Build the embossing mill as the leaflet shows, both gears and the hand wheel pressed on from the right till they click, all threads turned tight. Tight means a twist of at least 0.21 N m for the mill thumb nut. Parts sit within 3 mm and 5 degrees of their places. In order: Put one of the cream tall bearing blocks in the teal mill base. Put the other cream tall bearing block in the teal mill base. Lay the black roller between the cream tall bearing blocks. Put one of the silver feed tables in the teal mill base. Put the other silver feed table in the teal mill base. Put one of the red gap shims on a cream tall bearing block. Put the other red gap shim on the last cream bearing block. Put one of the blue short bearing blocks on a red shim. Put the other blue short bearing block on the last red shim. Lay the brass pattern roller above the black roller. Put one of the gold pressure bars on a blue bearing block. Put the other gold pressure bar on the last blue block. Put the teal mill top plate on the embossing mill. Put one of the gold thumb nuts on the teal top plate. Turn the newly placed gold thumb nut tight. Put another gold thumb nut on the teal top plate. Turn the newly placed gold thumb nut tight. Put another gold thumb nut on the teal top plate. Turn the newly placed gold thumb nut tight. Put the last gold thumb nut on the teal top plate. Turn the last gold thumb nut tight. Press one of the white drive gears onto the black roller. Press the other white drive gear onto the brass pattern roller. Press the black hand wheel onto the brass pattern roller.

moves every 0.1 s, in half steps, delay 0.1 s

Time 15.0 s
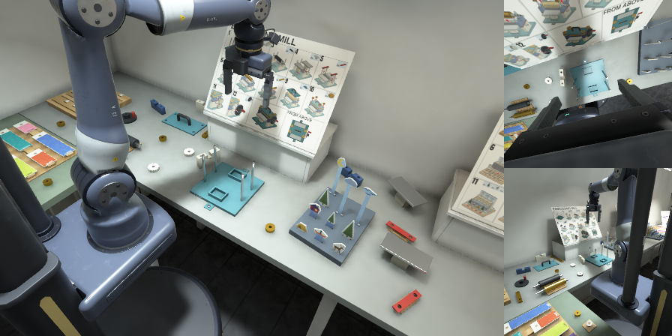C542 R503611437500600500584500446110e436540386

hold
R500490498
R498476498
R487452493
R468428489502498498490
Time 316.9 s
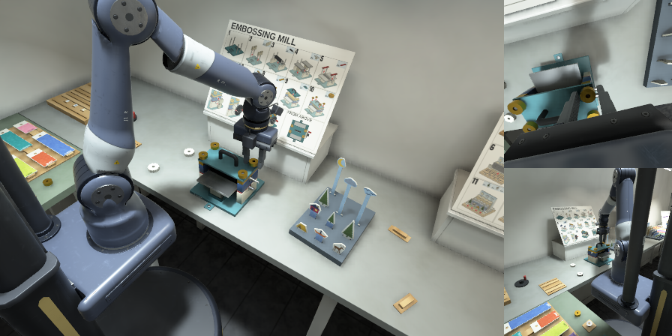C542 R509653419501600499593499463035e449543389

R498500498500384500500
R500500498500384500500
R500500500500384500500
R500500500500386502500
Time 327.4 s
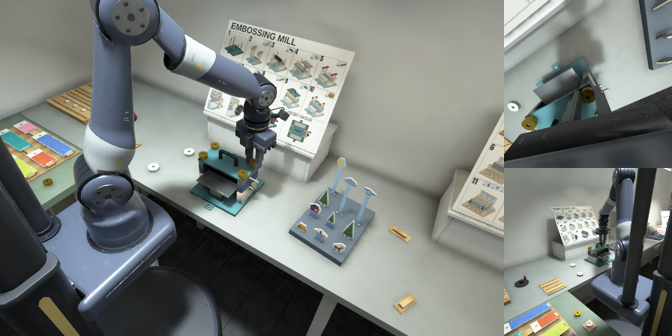C542 R510654419500600499563499422025e449543389

R498498498498618500500
R498498498498616500500
R498498498498614500500
R498498498498616500500
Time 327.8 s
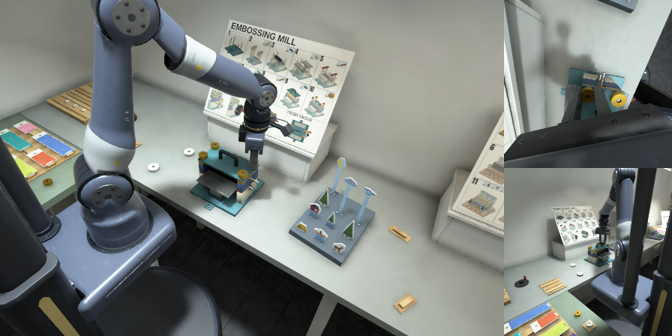C542 R510654419500600499479499402025e449543389

R498498498498616500500
R498498498498616500500
R498498500498614500500
R498498500498616500500
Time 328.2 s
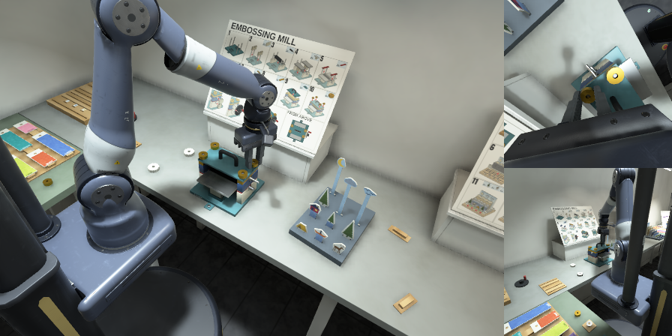C542 R510654419500600499412499453025e450543389

R498498500498616502500
R498498500500616502500
R498498500500614500500
R498498500500594500500
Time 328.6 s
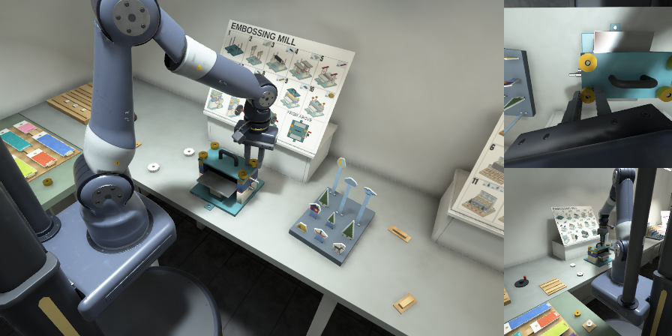C542 R509654419499600499407499538025e450544389

R498498500500570500500
R498498500500538500500
hold
hold
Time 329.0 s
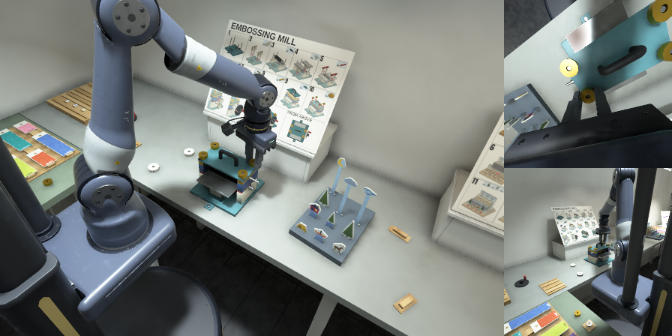C542 R509654419499600500432500573025e450543389

R500498498500500500510
R500498498500498500500
R500498500500494500500
R500500500500490500500
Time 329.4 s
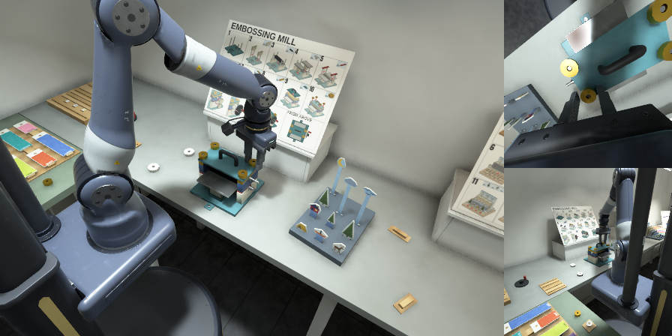C542 R509654419499600500431500573035e450543389

R498500500500470500500
R498500498500446500500
R500500498500422500500
R500500500500402500500
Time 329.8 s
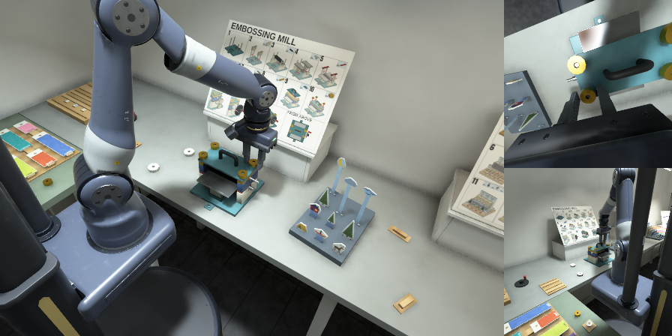C542 R509654419499600499413500549035e450543389

R500498500500392500500
R500498500500390502500
R500500498500390502500
R500500498500390500500
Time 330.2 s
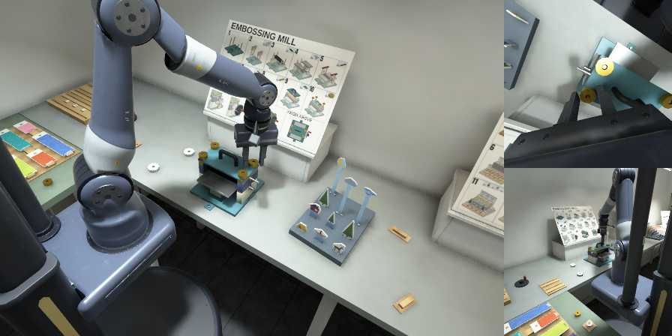C542 R509654419499600498405499470035e450544389

R498500498502392500500
R498500500502392500500
R500498500500390500500
R500498500500390500500
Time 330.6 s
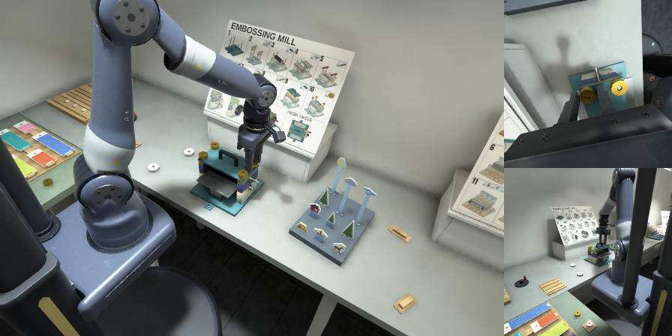C542 R509654419500600499458499409035e449543389

R500500500500390502500
R500500498500390502500
R500500500500390500500
R500498500500390500500
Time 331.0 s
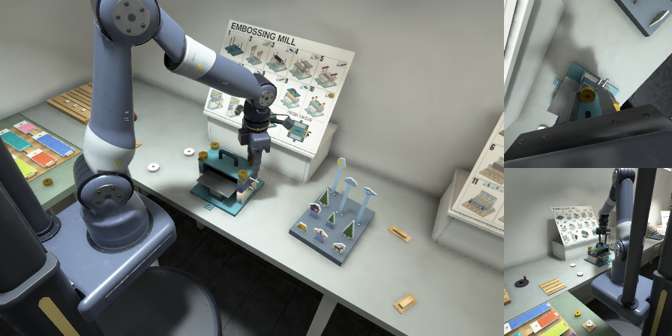C542 R510654419500600499539499408035e449543389

R500498500500390500500
R500500500500390500500
R498500498500392500500
R498500498500392502500
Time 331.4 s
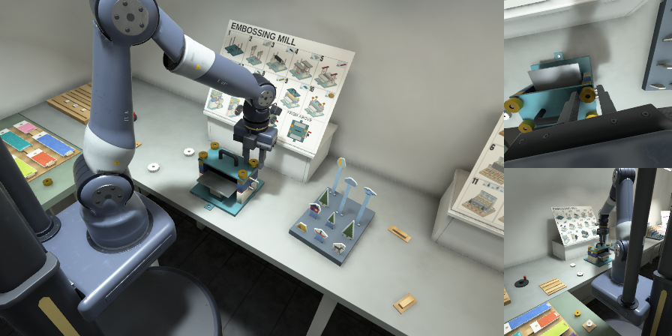C542 R510654419501600499594499467035e449543389

R500498500500392502500
R500500500502390500500
R500500500502388500500
R500498500500390500500
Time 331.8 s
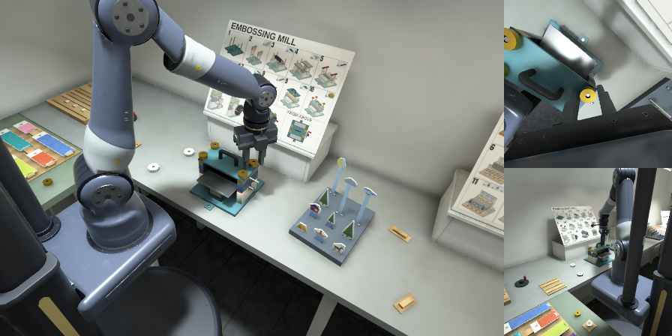C542 R509654419500600500588500548035e449543389

R500498500500390500500
R498500500500394500500
R498500498500412500500
R500500500500434500500
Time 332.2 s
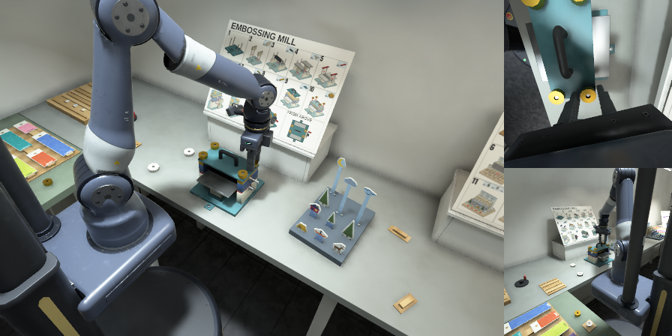C542 R509654419500600500527500596035e449543389

R500500500500464500500
hold
hold
R500498498502500500480
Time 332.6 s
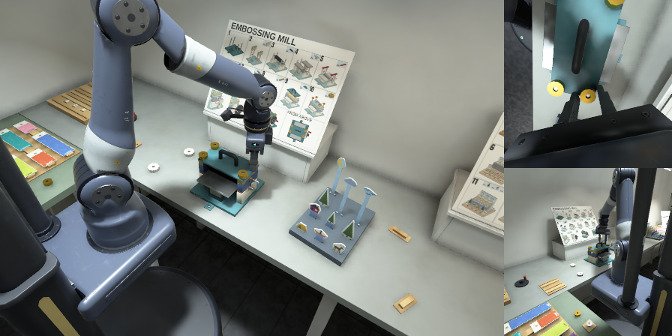C542 R509654419500600500504500600035e449543389

hold
R500500500500500500500
hold
R498500498498504500500
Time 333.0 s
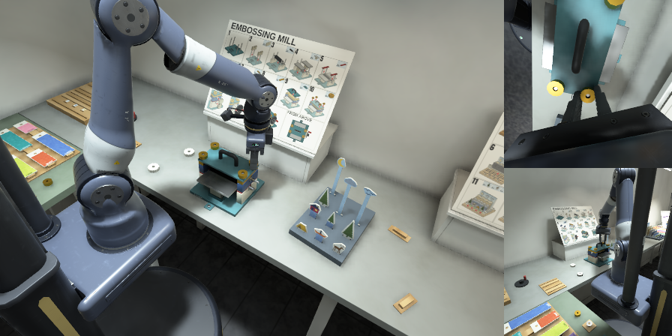C542 R509654419499600501504500600025e449543389

R498500498498526500500
R498500498500552500500
R498500498500580500500
R500500498498600500500
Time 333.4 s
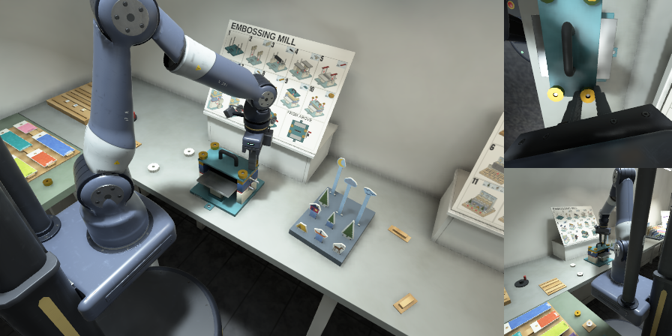C542 R509654419500600500531500595025e449543389

R500500498498608500500
R500500498500610500500
R500500498500612500500
R500500498500610500500
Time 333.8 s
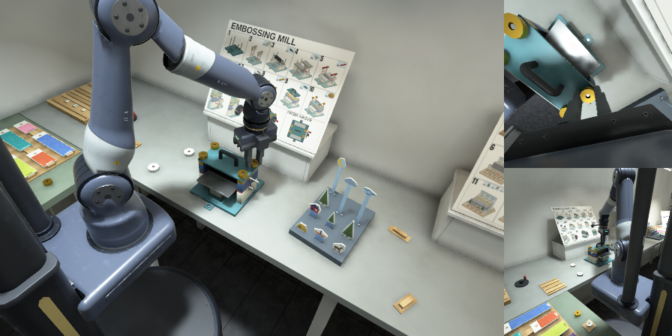C542 R510654419500600500591500542025e449543389

R500500498498610500500
R500500498498610500500
R500500498500610500500
R500500498500610500500
